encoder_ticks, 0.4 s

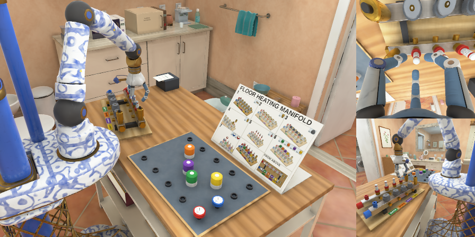R joints -47 22 -19 113 10 46 -20, 415 213 147, 1 1 -100, 73 68 1, 42, tips 0 -29 146, 25 15 146, -25 15 147. Torso joints 592. Base. Camera -97 -944 801, 47 71 -52, 84 -54 1
1516,2293,1832,3334,2160,2576,1815,42,0,-29,146,25,15,146,-25,15,147,592,0,0,2048

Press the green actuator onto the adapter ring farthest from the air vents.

1529,2197,1785,3410,2129,2595,1886,58,0,-37,146,32,19,146,-32,19,147,592,0,0,2048
